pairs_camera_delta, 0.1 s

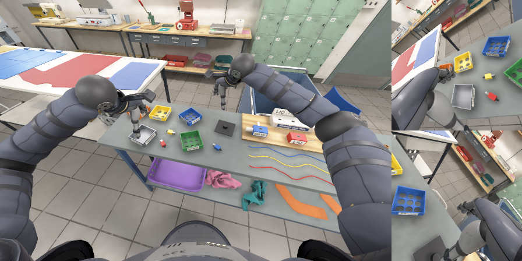R 112 -146 620, 1 66 75, -18 -74 65, 96, tips 15 -12 123, 21 106 124, 4 106 125, -13 107 122, -28 104 102. L -206 -31 498, 0 66 75, 9 74 -66, 96, tips 15 19 119, 21 -111 121, 4 -112 122, -13 -112 119, -28 -108 100. Camera 1388, 0 -66 -75

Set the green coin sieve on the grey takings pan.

R: position x=+2 y=+1 z=+7 rotation rx=-0.2 ry=-0.2 rz=-0.3 | L: position x=+48 y=+9 z=+22 rotation rx=+0.2 ry=-1.3 rz=-1.5 thumb thumb_x=+0 thumb_y=+2 thumb_z=-1 index index_x=+0 index_y=+2 index_z=+1 middle middle_x=+0 middle_y=+2 middle_z=+1 ring ring_x=+0 ring_y=+0 ring_z=+0 little little_x=+0 little_y=-1 little_z=-1
